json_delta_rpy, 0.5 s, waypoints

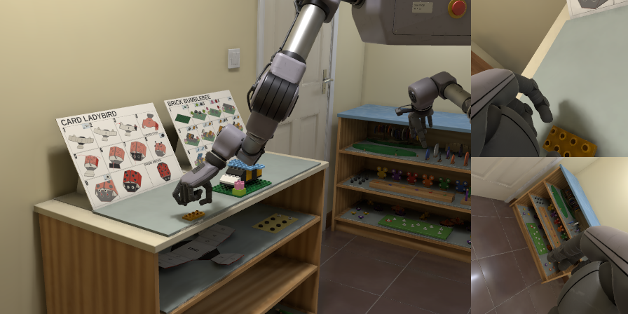R 377 -259 972, 3 -32 -95, 96 -24 11, 96, tips 15 -12 123, 26 105 124, 5 106 125, -16 106 122, -40 102 103. L 160 546 842, 0 0 -100, 12 -99 0, 19, tips 15 -23 108, 23 -70 109, 5 -43 74, -11 -40 66, -27 -38 59. Base. Camera -1254 678 1361, 95 -17 -25, -17 -99 1

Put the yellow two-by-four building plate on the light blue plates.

{"right": {"position": {"x": -0.2, "y": 0.1, "z": -0.1}, "thumb": {"thumb_x": 0.0, "thumb_y": 0.1, "thumb_z": 0.0}}, "left": {"position": {"x": -0.7, "y": 0.1, "z": -23.8}, "rotation": {"roll": 0.1, "pitch": 0.1, "yaw": 0.0}, "thumb": {"thumb_x": 0.0, "thumb_y": -0.9, "thumb_z": 0.0}, "index": {"index_x": 0.2, "index_y": 0.0, "index_z": 0.0}, "middle": {"middle_x": 0.0, "middle_y": 0.0, "middle_z": 0.1}, "ring": {"ring_x": -0.1, "ring_y": 0.0, "ring_z": 0.1}, "little": {"little_x": -0.1, "little_y": 0.0, "little_z": 0.7}}}
